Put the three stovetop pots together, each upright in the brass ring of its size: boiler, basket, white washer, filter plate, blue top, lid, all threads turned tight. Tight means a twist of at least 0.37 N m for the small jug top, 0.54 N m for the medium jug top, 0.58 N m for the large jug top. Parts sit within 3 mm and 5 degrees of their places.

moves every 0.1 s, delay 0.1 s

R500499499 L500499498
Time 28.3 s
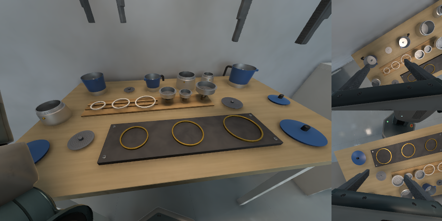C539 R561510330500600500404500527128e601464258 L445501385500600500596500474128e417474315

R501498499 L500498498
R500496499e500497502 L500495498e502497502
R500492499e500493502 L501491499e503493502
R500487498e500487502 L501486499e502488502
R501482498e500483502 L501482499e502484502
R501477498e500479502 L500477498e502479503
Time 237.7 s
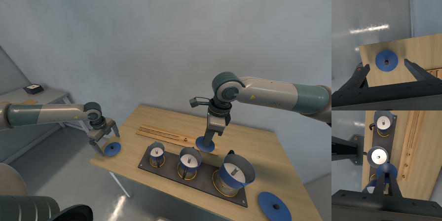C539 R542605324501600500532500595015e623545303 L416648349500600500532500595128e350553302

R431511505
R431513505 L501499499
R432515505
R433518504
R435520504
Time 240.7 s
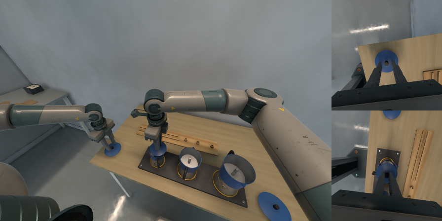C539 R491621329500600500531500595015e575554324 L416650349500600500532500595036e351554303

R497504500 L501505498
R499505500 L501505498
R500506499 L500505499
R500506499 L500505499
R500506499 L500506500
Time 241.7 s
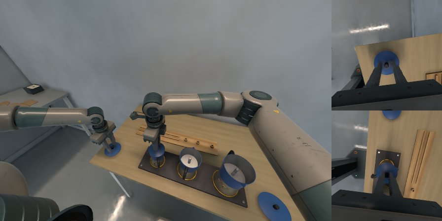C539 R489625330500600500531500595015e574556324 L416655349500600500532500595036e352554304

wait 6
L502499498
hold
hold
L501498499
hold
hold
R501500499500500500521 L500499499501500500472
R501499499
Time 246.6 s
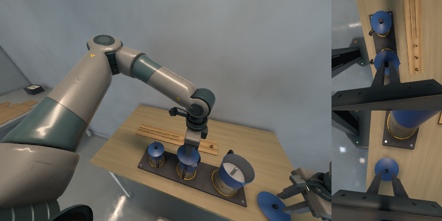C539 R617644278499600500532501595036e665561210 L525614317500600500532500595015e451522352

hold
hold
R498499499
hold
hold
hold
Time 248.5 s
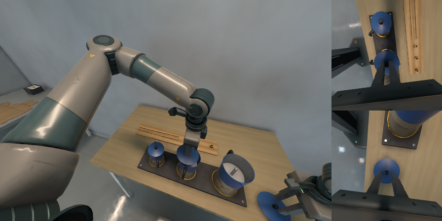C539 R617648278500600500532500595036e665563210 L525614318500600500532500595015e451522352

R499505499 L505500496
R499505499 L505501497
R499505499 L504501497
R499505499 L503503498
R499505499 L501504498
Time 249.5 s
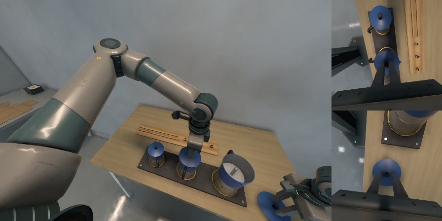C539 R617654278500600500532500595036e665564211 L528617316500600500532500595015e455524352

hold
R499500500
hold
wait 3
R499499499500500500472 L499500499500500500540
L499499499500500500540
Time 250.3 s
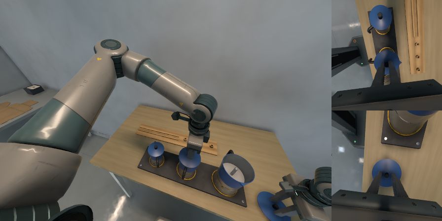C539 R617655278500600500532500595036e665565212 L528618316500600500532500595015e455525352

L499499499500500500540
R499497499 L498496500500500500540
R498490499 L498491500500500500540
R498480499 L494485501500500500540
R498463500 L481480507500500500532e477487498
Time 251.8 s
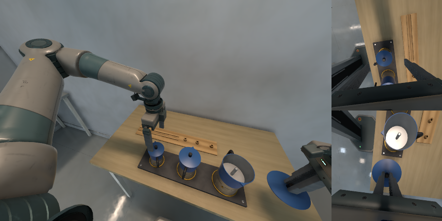C539 R605609284500600501532500595015e665553226 L486608335500600500532500595128e403524345

R441479530 L433501527
R440493531 L433502527
R444505529 L435502527
R458515521 L443502523
R474519513 L455502518e467512474
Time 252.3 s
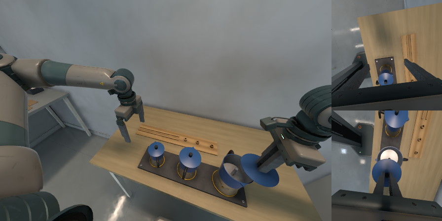C539 R582601297500600500532500595015e657548261 L459609346500600499532500595128e376531330

R489515504 L472501510
R497508500 L488499504501500501500
hold
hold
hold
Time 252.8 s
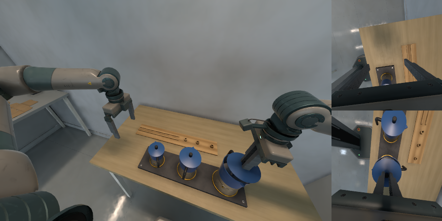C539 R575607300500600500532500595015e653551269 L447610351500600500532500595128e367535323

hold
R500499499
hold
L500499499
hold
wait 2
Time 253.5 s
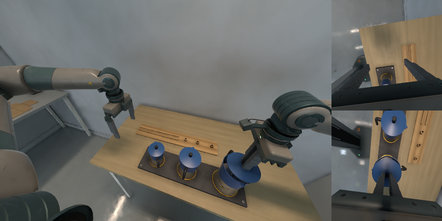C539 R576607301500600500532500595015e653551269 L447610351500600500532500595128e368535323

hold
R501500498 L501499498
hold
hold
L501499499
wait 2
R499499499
R498500500
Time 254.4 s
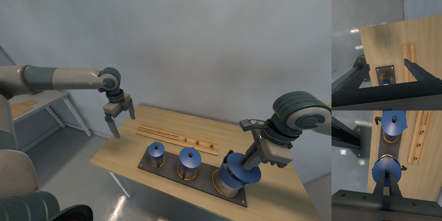C539 R576607300500600500532500595015e653551268 L447610351500600500532500595128e368534323

R496500500
R495500501
R494501501
R495502501
R496503500
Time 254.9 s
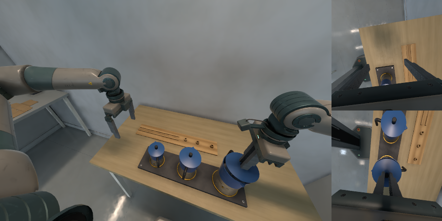C539 R574607301500600500532500595015e652551270 L447610351500600500532500595128e368534323

R498504499
R499505498
R500505498
R500505499
R500505499
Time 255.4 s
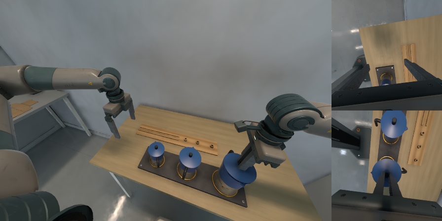C539 R573609301500600500532500595015e652553271 L447610351500600500532500595128e368534323

R500505499
hold
hold
hold
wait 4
R501500499500500500540
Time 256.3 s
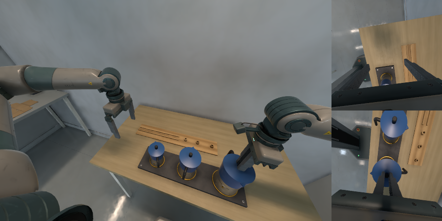C539 R573611301500600500532500595015e652554271 L447610351500600500532500595128e368534323

R501499499500500500540
R501499499500500500540
R500498499500500500540e500496500
R500498498500500500540
R500497498500500500540
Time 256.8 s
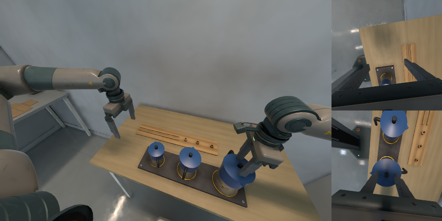C539 R573611301500600500532500595072e652554271 L447610351500600500532500595128e368534323

R500492498500500500540
R503485499
R515476500
R531469500
R547468499
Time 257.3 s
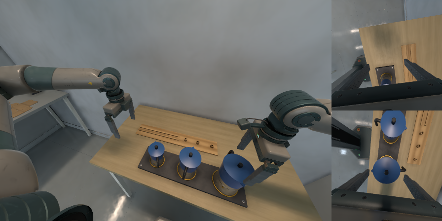C539 R576605301500600500532500595128e653551270 L447610351500600500532500595128e368534323

R556470499
R562474498
R563477499e518496448
R563479500
R562481500
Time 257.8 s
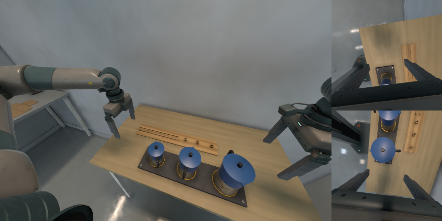C539 R599594302499600500532501595128e661548250 L447610351500600500532500595128e368534323

R554485500
R543489499
R526494499
hold
hold
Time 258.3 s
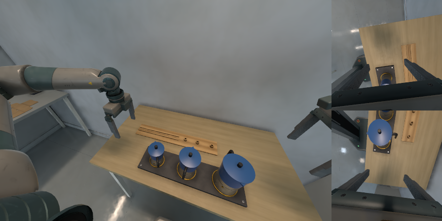C539 R618589302499600500532501595128e664548236 L447609352500600500532500595128e367534323

hold
hold
hold
hold
hold
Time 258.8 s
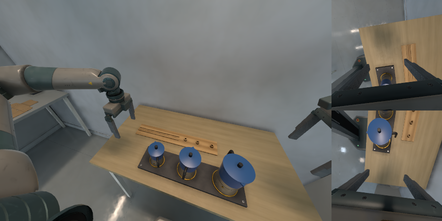C539 R618589302500600500532500595128e664548235 L447610351500600500532500595128e368534323

hold
hold
hold
hold
hold
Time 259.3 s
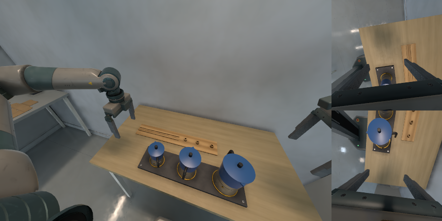C539 R618589302500600500532500595128e664548235 L447610351500600500532500595128e368534323

done
